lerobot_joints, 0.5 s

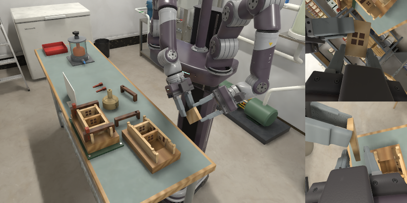R joints -46 22 39 78 67 23 -86, 370 248 244, 8 60 -80, 96 -26 -10, 36. L joints 55 16 34 119 -98 -63 -124, 375 301 273, 71 -52 -48, 16 78 -61, 49. Torso joints 836. Base. Camera 982 615 782, -60 -55 -58, -69 72 3
{"right_j1.pos": -45.9, "right_j2.pos": 21.9, "right_j3.pos": 38.6, "right_j4.pos": 78.5, "right_j5.pos": 67.0, "right_j6.pos": 23.0, "right_j7.pos": -86.0, "right_grip.pos": 38, "left_j1.pos": 55.5, "left_j2.pos": 15.7, "left_j3.pos": 33.7, "left_j4.pos": 119.0, "left_j5.pos": -97.7, "left_j6.pos": -62.5, "left_j7.pos": -123.6, "left_grip.pos": 52, "t1.pos": 835.9, "forward.pos": 0.0, "left.pos": 0.0, "turn_left.pos": 0.0}

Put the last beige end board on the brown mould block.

{"right_j1.pos": -45.9, "right_j2.pos": 21.9, "right_j3.pos": 38.5, "right_j4.pos": 78.6, "right_j5.pos": 66.8, "right_j6.pos": 23.0, "right_j7.pos": -85.9, "right_grip.pos": 0, "left_j1.pos": 55.5, "left_j2.pos": 15.8, "left_j3.pos": 33.6, "left_j4.pos": 119.0, "left_j5.pos": -97.7, "left_j6.pos": -62.5, "left_j7.pos": -123.5, "left_grip.pos": 41, "t1.pos": 835.9, "forward.pos": 0.1, "left.pos": 0.0, "turn_left.pos": 0.0}
